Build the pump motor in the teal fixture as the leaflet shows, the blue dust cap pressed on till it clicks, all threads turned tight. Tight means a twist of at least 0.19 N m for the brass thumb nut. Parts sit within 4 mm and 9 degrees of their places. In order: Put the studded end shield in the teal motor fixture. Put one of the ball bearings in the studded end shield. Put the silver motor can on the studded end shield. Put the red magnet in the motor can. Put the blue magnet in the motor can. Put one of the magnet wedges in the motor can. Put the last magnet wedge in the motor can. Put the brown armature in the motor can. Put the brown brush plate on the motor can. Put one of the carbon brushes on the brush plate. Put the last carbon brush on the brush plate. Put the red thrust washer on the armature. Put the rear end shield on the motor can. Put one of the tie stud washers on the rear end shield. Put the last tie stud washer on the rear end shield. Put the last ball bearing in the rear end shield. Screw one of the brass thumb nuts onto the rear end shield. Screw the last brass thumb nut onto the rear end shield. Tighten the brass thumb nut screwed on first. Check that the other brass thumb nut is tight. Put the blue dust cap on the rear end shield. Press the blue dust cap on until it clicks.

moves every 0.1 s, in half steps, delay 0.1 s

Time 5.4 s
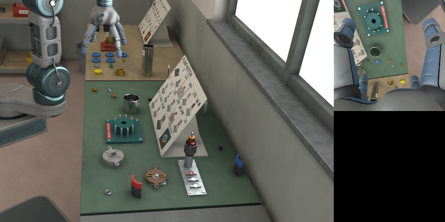C530 R452639606500600500433500575161t500407658i593500658m500593658r407500658e410583548

B557498467
B552498471
B544499476
B533499482
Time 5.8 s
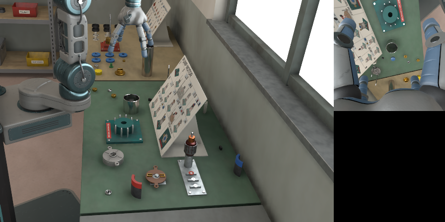C530 R477639612500600500441500581161t500407658i593500658m500593658r407500658e429583559

R497498500 B522499487
B512500494
hold
hold
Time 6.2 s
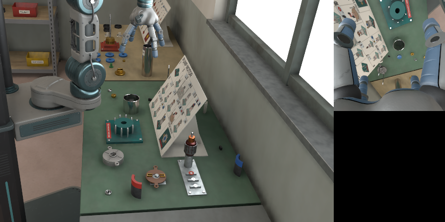C530 R486639614500600500444500583161t500407658i593500658m500593658r407500658e438583563

hold
R500500500
hold
hold
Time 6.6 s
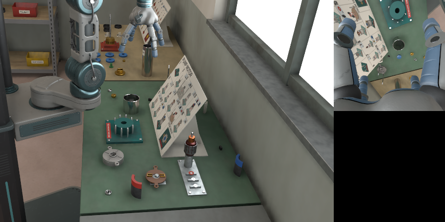C530 R485639614500600500444500583161t500407658i593500658m500593658r407500658e438583564

R506504512500502500500t500507500i493500500m500493500r507500500e479502526 B500500500
R508510525500506500500t500512500i488500500m500488500r512500500e462506547
R503514534498506499500t500511500e470506550
R503506528498506499500t500511499i489500499m500489499r511500499e488502540
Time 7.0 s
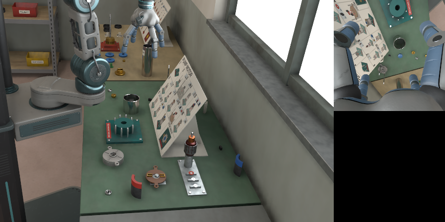C530 R486642618500600500446500584150t500416658i585500658m500585658r415500658e434583568

R511512537500510500500t500511500i489500500m500489500r511500500
R520532570500518500500t500511500i489500500m500489500r511500500
R525542595500522500500t500512500i488500500m500488500r512500500
R526544601498524499500t500512500i489500500m500489500r511500500
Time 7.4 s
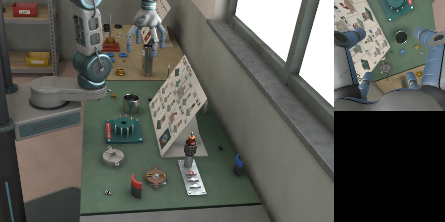C530 R489646629499600500454500589125t500429658i573500658m500573658r427500658e436583578

R527546600500524497500t500510500i489500500m500489500r511500500
R530546599501524498500t500505500i496500500m500496500r504500500
R530548599501526498500t500502500i496500500m500496500r504500500
R533548599501528498500t500507499i490500499m500490499r510500499
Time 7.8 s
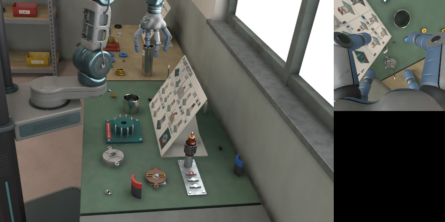C530 R495656650499600499471501596104t500440658i562500658m500562658r438500658e446584595

R534550597501528498500t500501500i497500500m500497500r503500500
R538550596501530498500
R539552594501534498500
R544552592503536497500
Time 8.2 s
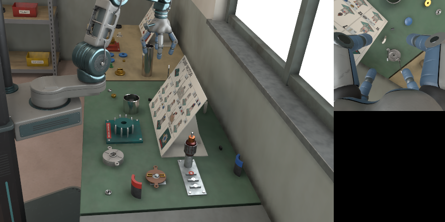C530 R503666671499600499493501600098t500442658i558500658m500558658r442500658e456589615

R545550591503536497500
R546548586501538498500
R547554582501538498500
R545564575501536498500
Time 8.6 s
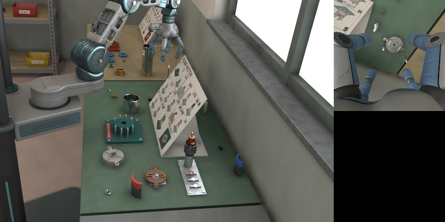C530 R512677689499600499520501598099t500441658i559500658m500559658r441500658e465601634

R536572560503528497500
R522574536503516497500
R511558514503508500500
R505528504
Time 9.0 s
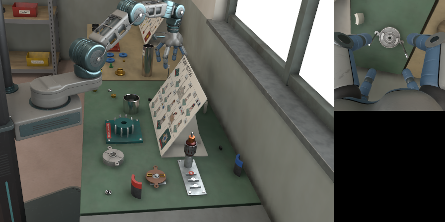C530 R518692700500600499537501593099t500441658i559500658m500559658r441500658e471616647

R502506501501500498500
R500500500
hold
hold
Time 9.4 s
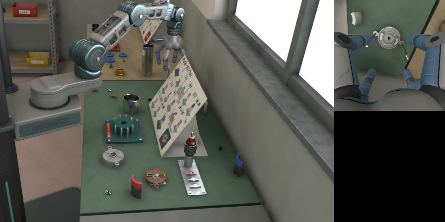C530 R519694700500600500537500593099t500441658i559500658m500559658r441500658e471618647

R500528500
R500558500
R501586498500502500500
R501598498
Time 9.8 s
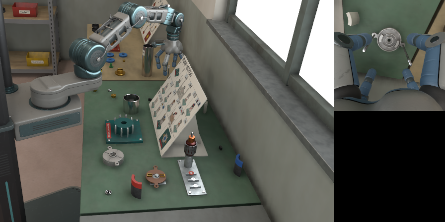C530 R519702700500600500537500593099t500441658i559500658m500559658r441500658e472619648

R500602500
R500594500
R500572500
R500546500
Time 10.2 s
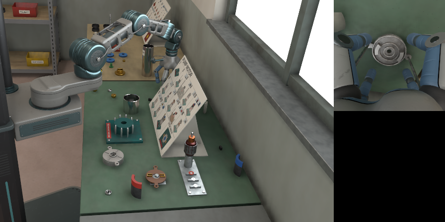C530 R519723700500600499538501592099t500441658i559500658m500559658r441500658e475628650

R500526500
R500518500
R500510500
hold
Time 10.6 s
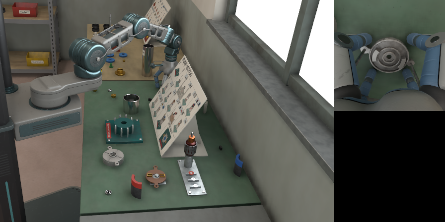C530 R519728700500600500538500593099t500441658i559500658m500559658r441500658e475632651

hold
R500504500t500505500i495500500m500495500r505500500
R500500500
R500498500t500505500
Rt500505500i495500500m500495500r505500500
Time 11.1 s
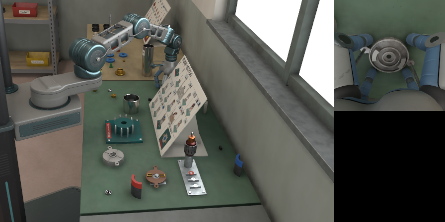C530 R519727700500600500538500593094t500444658i557500658m500557658r443500658e475632651

Rt500505500i495500500m500495500r505500500
Rt500505500i495500500m500495500r505500500
Rt500501500i495500500m500495500r505500500
Rt500499500i495500500m500495500r505500500
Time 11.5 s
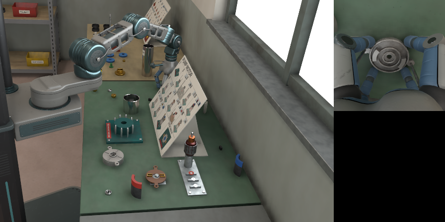C530 R519727700500600500538500593083t500449658i552500658m500551658r449500658e475632651

Ri499500500m500495500r505500500
Rt500507499i490500498m500490498r510500498
Rt500517496i477500494m500477494r523500494
Rt500524493i464500488m500466488r535500488
Rt500523493m500465487r535500487
Ri465500488
hold
R500486500
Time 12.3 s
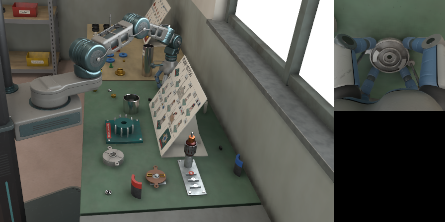C530 R519727700500600500538500593076t500452657i548500657m500547657r453500657e475632651

R498470499
R495450493500496500500
R487434487500494500500
R473428470500488500500
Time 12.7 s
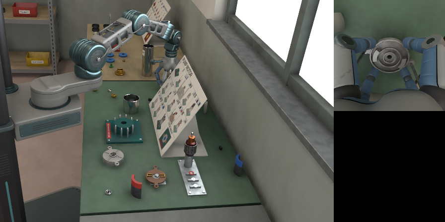C530 R518720700500600500536500593076t500452657i548500657m500547657r453500657e475628650

R457430452500480500500
R452444448499478502500
R455460453499480502500
R470478470499486502500
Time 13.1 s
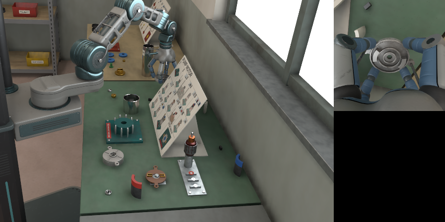C530 R510707690501600500524500597076t500452657i548500657m500547657r453500657e469610642

hold
hold
hold
Rt500522494i465501488r534501488
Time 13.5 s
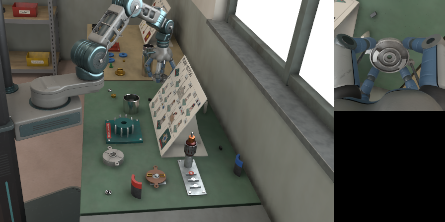C530 R507706688500600500519500598076t500452657i548500657m500547657r453500657e467606638

Ri465501488r534501488 B493500499
Ri465501488r534501488 B478500497
Ri465501488r534501488 B464500496
Ri465502488r534502488 B459500495
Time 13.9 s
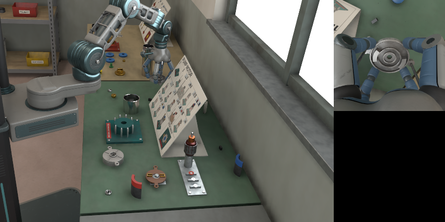C530 R502706684500600500520501598076t500452657i548500657m500547657r453500657e464606636

Ri465502488r534502488 B463500494
Ri465502488r534502488 B475500495
R503500500i465502488r534502488
Ri465502488r534502488
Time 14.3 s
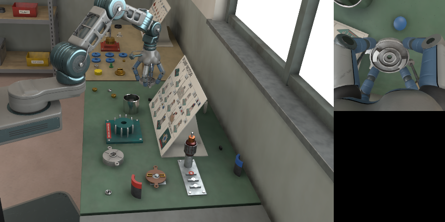C530 R492705674500600500521500598076t500452657i548500657m500547657r453500657e452606626

Ri465502488r534502488
Ri465502488r534502488
Ri465502488r534502488
Ri465502488r534502488
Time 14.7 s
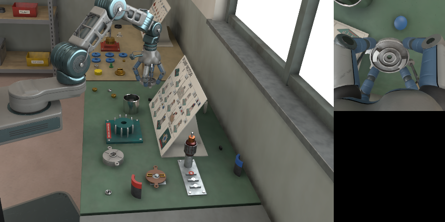C530 R493705674500600500521500598076t500452657i548500657m500547657r453500657e452606626

Ri465502487r534502487
Ri465502487r534502487
Ri465502488r534502488
Ri465503488r534503487
Ri465503488r535503487
R495488491i465503488r535503487
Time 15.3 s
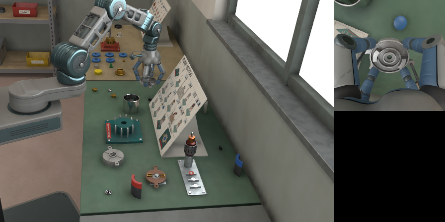C530 R493705675500600500521500598076t500452657i548500657m500547657r453500657e452606626

R488476477i465503488r534503487
R476472450i465503488r534503487
R465478425i465503488r534503487
R463488406i465503488r534503487
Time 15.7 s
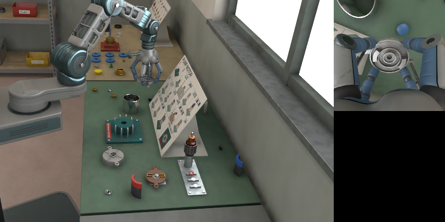C530 R489701667500600500521500598076t500452657i548500657m500547657r453500657e449601621

R464494398i465503488r534503487
R468496394i465503488r534503487
R472496392499502502500i465503488r534503488
R474498389499504502500i465503488r534503488
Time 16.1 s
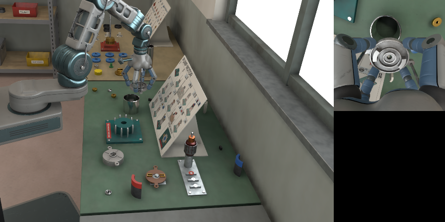C530 R482700646501600500521499598076t500452657i548500657m500547657r453500657e444591606

R476498390499504502500i465503487r534503487
R478496391499504502500i465504488r534504487
R478494391499504502500i465504488r534504487
R478492391499504502500i465504487r534504487
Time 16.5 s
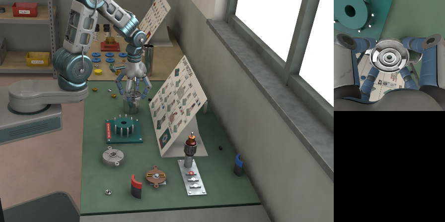C530 R477700622500600501524499597076t500452657i548500657m500547657r453500657e438586589

R478492391499504502500i465504487m500465487r534504487
R477502401499504502500i465504488r534504487e475494426
R481518415500504500500i465504488r534504487e493498435
R488536441i465504488r534504487e518504465
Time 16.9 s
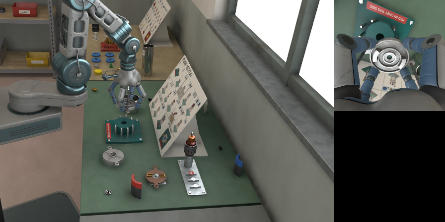C530 R472700600500600501527499596076t500452657i548500657m500547657r453500657e431583573

R494552472i465504488r534504487e541510497
R496542492t500521494i465504488r534504487e536512509
R500518497i465504488r534504488e516506505
Ri465504488r535504488e503502500
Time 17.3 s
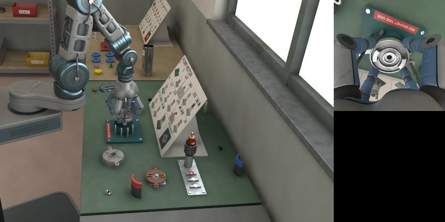C530 R471709594500600500527500596076t500452657i548500657m500547657r453500657e437585569

Ri465504488r535504488
Ri465504488r535504488
Ri465504488r534504488
R500506500i465504488m500464487r535504488
R500518500498502499500i465504488r535504488
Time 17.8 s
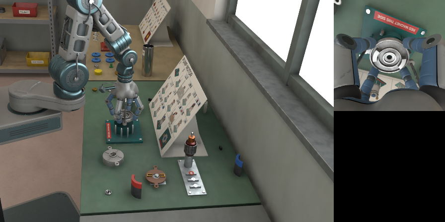C530 R471709594500600501528499596076t500452657i548500657m500547657r453500657e437585569

R501522498i465504488r535504488
R500518500i465504488r535504488e517510504
R500514500t500521495i465504488r535504488e514510499
R500512500i465504488r535504488e510508503
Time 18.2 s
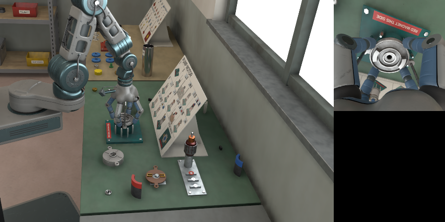C530 R471714594500600500528500596076t500452657i548500657m500547657r453500657e441586572

R500508500i465504488r535504488e506506502
R500504500i465504488r535504488
Ri465504488r535504488
R500500500i465504488r535504488
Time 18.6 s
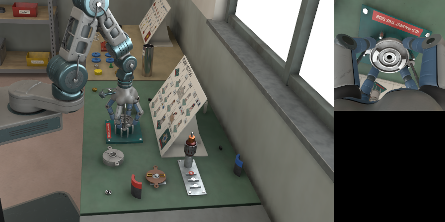C530 R471715594500600500528500596076t500452657i548500657m500547657r453500657e442588572

Rt500519495i468503489m500467488r531503489
Rt500509499i485502497m500485497r515502497
Rt500499500i501500500m500501500r499500500
Rt500497500i503500500m500503500r497500500
Rt500496500i504500500m500504500r496500500
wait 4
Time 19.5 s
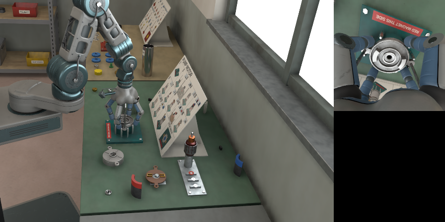C530 R471715594501600500528500596086t500447657i553500657m500552657r448500657e442588572

hold
Re499504492
R500492500
R498480499
R502460501m500502500r498500500e471490466
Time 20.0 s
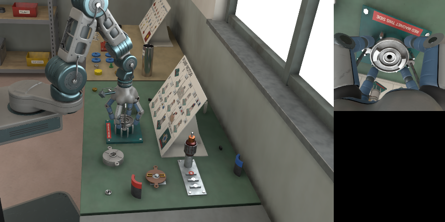C530 R471714594501600500528500596086t500447657i553500657m500552657r448500657e441588571

R500438500e458488450
R498426499e454486449
R499430502e459488459
R500454503
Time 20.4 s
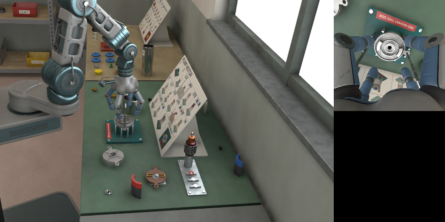C530 R471701594501600500529500596087t500447657i553500657m500553657r447500657e433585562

R501482498
R501498498
hold
hold
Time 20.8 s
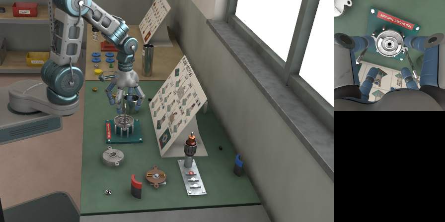C530 R471697594501600500528500596087t500447657i553500657m500553657r447500657e430584558

Rt500496501i507500501m500504501r493500501
Rt500485503i528500501m500515503r472500501
Rt500473503i550500494m500529502r454500496
Rt500467500i551500489m500534500r446500487
Rt500475497i540500486m500527497r458500484
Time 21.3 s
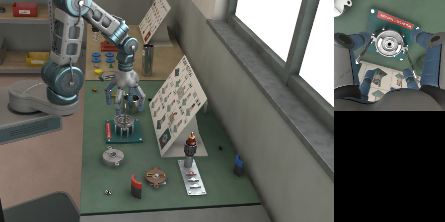C530 R471697594501600500528500596115t500433660i576500659m500566660r424500659e430584558

Rt500485497i525500487r471500483
Ri513500491
Ri510500492r491500493
Rt500502500m500498500
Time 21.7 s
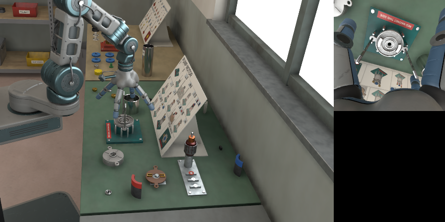C530 R471697594501600500528500596161t500407658i618500644m500592658r380500642e430584558

R495488496502504501500t500512500m500488500
R492472491500512503500i502500498
R488456480499520502500t500511500m500489500
R486448470500526500500t500511500m500489500
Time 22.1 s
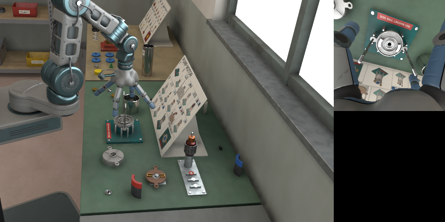C530 R470694593500600500532500595149t500416658i623500639m500584658r376500638e428584556

R484448456500530500500t500511500m500489500
R487452446500530500500t500511500m500489500
R496462435500524500500t500511500m500489500
R502474424499516502500t500511500m500489500
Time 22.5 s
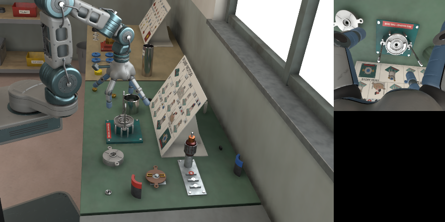C530 R467683584500600500551500586124t500429658i624500638m500572658r376500638e417583546

R508490414499510502500t500511500m500489500
R514502403t500511500m500489500
R514514398t500512500m500489500
R512520396t500512500m500489500
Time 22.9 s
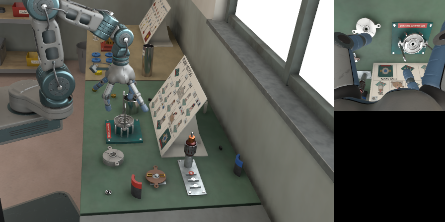C530 R469680566500600500558500581098t500442658i624500638m500559658r376500638e410583540

R508526398t500512500m500488500
R504530400t500513500m500488500
R498532401t500513499m500487499
R496532401t500513499m500487499
